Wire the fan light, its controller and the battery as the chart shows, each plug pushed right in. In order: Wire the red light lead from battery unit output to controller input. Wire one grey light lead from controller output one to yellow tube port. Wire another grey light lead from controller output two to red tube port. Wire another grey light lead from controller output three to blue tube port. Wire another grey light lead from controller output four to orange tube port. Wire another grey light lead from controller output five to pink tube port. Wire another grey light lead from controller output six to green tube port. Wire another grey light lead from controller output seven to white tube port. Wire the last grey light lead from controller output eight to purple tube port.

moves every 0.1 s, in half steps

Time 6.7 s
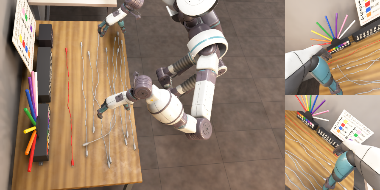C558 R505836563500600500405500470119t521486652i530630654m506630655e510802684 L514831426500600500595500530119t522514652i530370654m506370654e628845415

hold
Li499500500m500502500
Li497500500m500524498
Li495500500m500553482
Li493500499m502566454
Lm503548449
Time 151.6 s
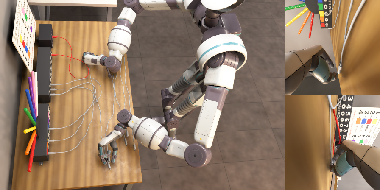C558 R468898564475550583403487478000t519548651i524574654m509555579e537830628 L513891380518550415595513528010t522464653i524421655m508446593e619830373

L495428491500472498500
L495438489500478498500
L497466492500488500500
L501488494
hold
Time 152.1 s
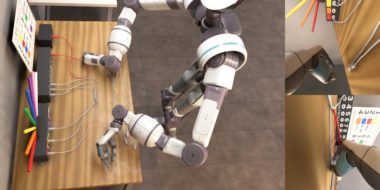C558 R468898564475550583403487478000t519548651i524574654m509555578e537830628 L514879378531550419590513542009t521463653i524421655m508446593e615830374

hold
L498502500
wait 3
L500516498500504500500
L501534496500508500500
L503558494500512500500
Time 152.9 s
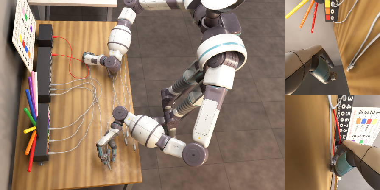C558 R468898564475550583403487478000t519548651i524574654m509555578e537830628 L513881377529550418590513541009t521463653i524421655m508446593e617830374

L503572492500514500500e516506500
L503570494500510500500e510508503
L500556498500506500500
L500538502
L500520502
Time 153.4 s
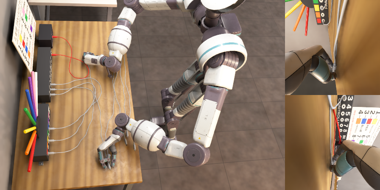C558 R468898564475550583403487478000t519548651i524574654m509555578e537829628 L514897376523549416593513533008t518462653i524421655m508446593e619833375

hold
Lt506501500
Lt507501501
hold
Lt506500501i500501500
Lt505497500i500505500
L499504496t505495500
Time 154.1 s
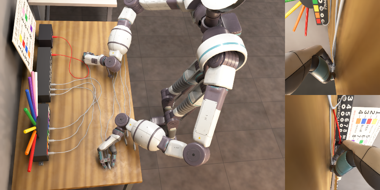C558 R468898564475550583403487478000t519548651i524574654m509555578e537830628 L514897376523549416594513533007t517461653i523421655m508446593e619834376

Li501506500
Li501507500
L500504498t504496501i501507500
Lt504496500i501508499
Lt503495500i501510499
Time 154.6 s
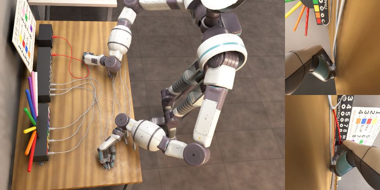C558 R468898564475550583403487478000t519548651i524574654m509555578e537830628 L514897376522549416593513533000t518456653i524427656m508446593e619834376

Li501508498
Lt504489497i502514495m500500497
Lt505482494i504520492m500501496
Lt505479493i504521491
Lt504480493i504524491m500500496
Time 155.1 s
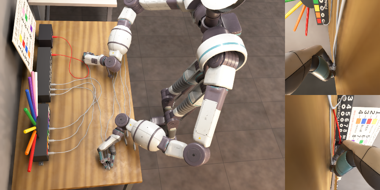C558 R468898564475550583403487478000t519548651i524574654m509555578e537830628 L514897376522549416593514533000t519454653i524428656m508447589e619833375

Lm500500496
L500504500m500500496
Lm500500496
hold
R502502500 L500496500m500500496
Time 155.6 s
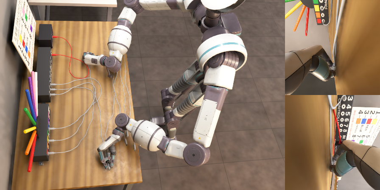C558 R468898564475550583403487478000t519548651i524574654m509555578e537830628 L514897376522549416593514533000t519454653i524429656m508446583e619834376

R502496500 L500484502
R500484502498496498500e496484514 L495462507500506500500t504483495i504521493m500499497
R500468502498490500500t501510497i502486496e497472524 L488444517500512500500t503489497i502514495m500499498
R498456502496482499500t501504499i501492498e503464541 L477436533502522500500t503490497i502512496m500499498
R498452502494474499500t501503499i501494498e509458554 L465436550502530502500m500499498
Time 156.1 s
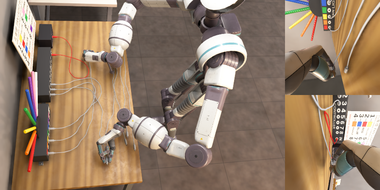C558 R467890564467552579406487469000t519546652i524573654m509555578e536825633 L509884381512550414597514521000t519456653i524429656m508445579e620828372

R492450503492470499500t501505499e512452562 L457448563502534502500t503488497i502513496
R486450502492468499500t501508498i501492498e514450562 L448456570502536502500t503486496i502515495m500499500
R478454501490468499500t502510497i501491497e516450561 L444466573504538503500t504484495i503517494
R471456502490468499500t502512496i502489496e518450559 L444474575504538503500t504482495i503518494
R464458501490468499500t502513495i502487495e521450553 L443478577503538504500t504480494i504520493
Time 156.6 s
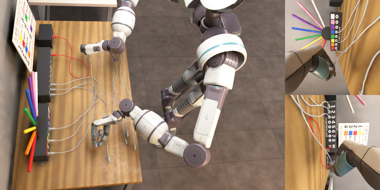C558 R461877564446557562419484444000t519546652i524573654m509555578e540811649 L494874401482552416598516488000t519456653i524429656m508444579e616825371

R460466499490468497500t503515495i503485495e522454549 L441484577503538504500t504478493i504522492
R454470498490468497500e519456543 L440484575502538502500t504479493
R452480498490468497500i502485495e517462539 L439492577502538502500
R448480497492466499500e516466532 L437492577503538504500
R448484499494466501500e515470526 L438492575504540503500
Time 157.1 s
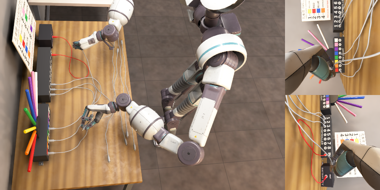C558 R448870562432561540438481424000t518547652i524572654m509555578e544801659 L476870422453552429588519456000t518455653i526430656m508444579e609826373

R448488499494468501500 L438492575504540503500
R446490497496468503500 L438494575504538503500
R446494499497466504500 L438498575504538503500e464496511
R444496499497466506500 L434496572503540504500e458492511
R444498499497468508500 L432498572503540504500
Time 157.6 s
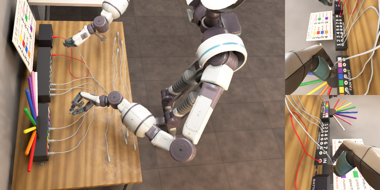C558 R433868560421559517463477410000t518547652i524572654m509555578e546796662 L458868443430551450567522429000t518455653i526430656m508444579e599825377

R446506497499468508500 L432504570504540503500
R444504497499468510500 L429500567506540503500
R444506497497468510500 L425502565504538503500
R444514499497468508500 L421508560504538503500
R443516501499468508500 L418508554504538503500
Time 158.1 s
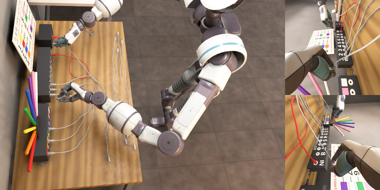C558 R418869558415553492493474404000t518547652i524572654m509555578e547807659 L438868461416550479538526411000t518455653i526430656m508444579e584824383

R449520503499470508500 L418514542504538503500t506480493
R455522504497474506500e505590444 L419518530504536501500
R466522502496478503500e497564447 L434522513502528500500
R478518501497484504500t505515495e491536459 L451518504502520500500
R490512501498490502500t505512496i502488496e493518477 L478520499500514500500
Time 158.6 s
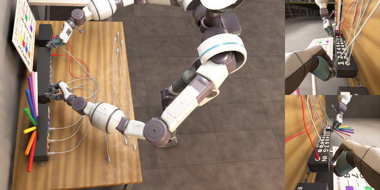C558 R408874558417549473514472405000t518546652i524572654m509555578e547826646 L420873468413549502513528405000t519455653i526430656m508444579e567817393

Rt504507498i501494498e495508489 L492508497t505485495i501516494
R500500498t503505499i501496499 L500506500500502500500t504490497i500512496m500500499
hold
Lt504488497i502511497
Ri500494498
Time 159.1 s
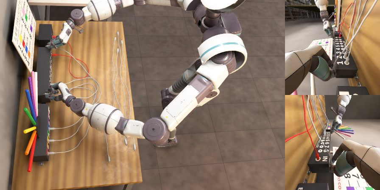C558 R408874557417549472515472405000t520546652i524573654m509555578e546827645 L420874468413549504511527405000t520456654i524429656m508444578e565817394

hold
hold
R500502500502500500500t501505499i501495499 L500504500498500500500t502490497m500500501
R500506498t501503499i501497500m500500501 L500508500494500499500t501492498i501509497
R500510498t500502500i500499500m500500502 L498510502t501494498i500508497m500501503
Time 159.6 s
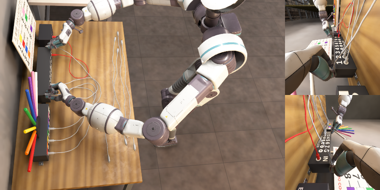C558 R408875557417549473515473405000t520545652i524574655m509555579e546827645 L420875468413549502512525404000t520456654i524429656m508444579e565817395

R500510498t501501500m500500504 L500510500i500507498m500501504
R500510500m500499504 L500512500i501507498m500501504
R498510500m500499504 L500512500m500501503
Rt502502499i501496499 Lm500500503
R498506500i501496499m500500502 Lt504495499
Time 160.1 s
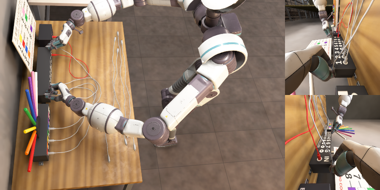C558 R408876557417549473515473405000t520545652i524575655m509554584e546828644 L420875468413549502511525404000t518456653i524428656m508445584e565817395

Rt501502500i501497500 Lm500500502
Rt501501500m500500502 Li501507498
Lt504496499m500500502
Rm500500502
Rt501503499i501496498m500500502 Lt504494499i501509498m500500502
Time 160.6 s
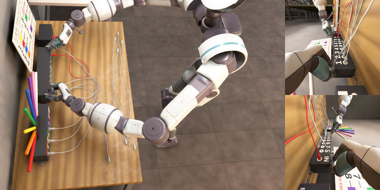C558 R409876557417549473515472405000t520545653i524575655m509554586e546828644 L420875468413549502512525404000t518456653i524428656m508445587e565817395

Rt501509498i501490497m500500501 Lt504488498i502515496m500500501
R498504500t502515495i503483494m500500498 L500506500t505481495i504521493m500500498
R500498500502500500500t502518494i503480493m500500496 L502500500t506478493i505525491m500500496
R506490499 L508490499498500498500i504525490
R521480497504498501500m500500496 L528484490496500497500m500500496
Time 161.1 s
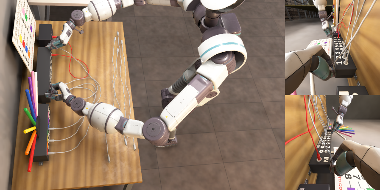C558 R409875557417549473515473405000t519547652i524573655m509554584e547827645 L421875468413550502512524404000t518455653i524429656m508445584e565816394

R536472491506498503500t502512496i502487496m500500496 L546476474496500499500m500500496
R548476472505500505500t502507498i502492498 L555478447496500499500t505484495i503518494
R557492449505500507500m500501497 L557494423496500499500t505486496i503515495m500499497
R551504432505500507500 L547506405496502499500t505484495i503517494
R540508425503500506500i501491497 L536508398496502497500t505481494i503520493
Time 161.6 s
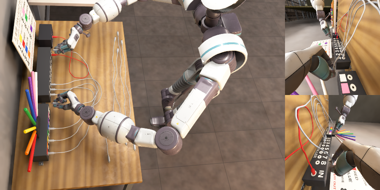C558 R422871545414546476516479404000t520546652i525574655m509555579e550823652 L435871450413549500512520403000t519455654i524429656m508444579e578809380

R529508421503500504500 L528506393496500497500t505479493i503522492
R527510419504500503500 L526508393496500499500t505477492i504523491
R523504414504500501500t502509497i501491497 L524508392496500499500t505483495i503518494
R521508414506498497500t502508498i501492498 L522510392496500499500t504489497i502512496m500500499
R515510415507498495500t502510497i501490497 L518514391494500499500
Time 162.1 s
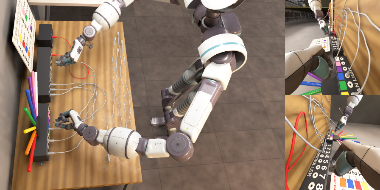C558 R428873523414546477517484403000t520546653i525573655m509555579e540816646 L442873421413550498512516402000t519456654i524429656m508444578e590804371

R513516417507500493500t502512496i501488496 L518518393
R512524425505500493500t502510497i501490497 L515520399496500497500
R509524435505500495500t502512496i502488496 L512522411496500499500
R509530451504500497500t502510497i502490497 L507526432496500499500t503487496i502514496
R502524468504500499500t502509497i502491497 L504528456t503488496i502513496
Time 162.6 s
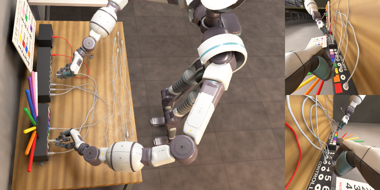C558 R431879506416550480516488402000t519546652i524573655m509555579e527807632 L445879397414550497511513401000t519456654i524429656m508444578e594804369

R500518486t502508498i501492498 L503522480498498500500
R501512496 L501514494498498500500
hold
hold
hold
hold
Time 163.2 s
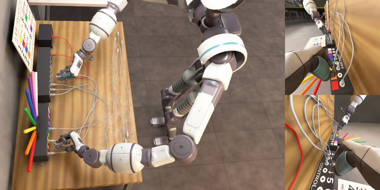C558 R431881505416550480516488402000t519546653i524573655m509555579e526808630 L445881396414550496512512401000t519456653i524429656m509444578e594806370

hold
hold
hold
R498510502 L498510500
R494522501500502500500 L494520499500498500500
R492532499 L492530501500496500500
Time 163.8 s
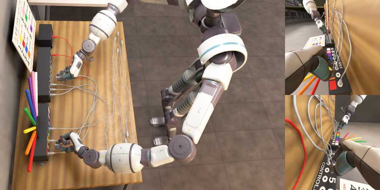C558 R431884505416550481515488402000t519546653i524573655m509555579e527810629 L445883396414550495513512402000t519456653i524429656m509444578e593807371

R488532498500504500500 L490532501
R488526500e500520486 L490528499500498500500
R490520499 L490520501500498500500
R488510500500502500500 L488510498
R486506498 L488502498
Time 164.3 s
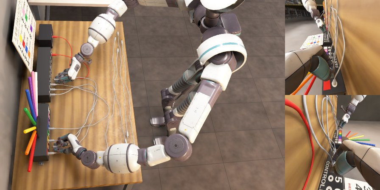C558 R427890505415550483513488402000t519546653i524573655m509555579e528816626 L441889395414550493515512402000t519456653i524429656m509444578e590812374

R486502498 L488502498
R490504497 L490504499
R492500499 L490500499
R494500501 L492498499
R496500501
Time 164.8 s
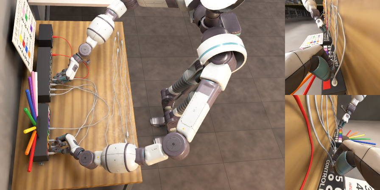C558 R425890504416551483513488402000t519546653i524573655m509555579e527817624 L439889395414550494514512402000t519456653i524429656m509444578e587812375

hold
hold
hold
hold
R498500500 L498502500
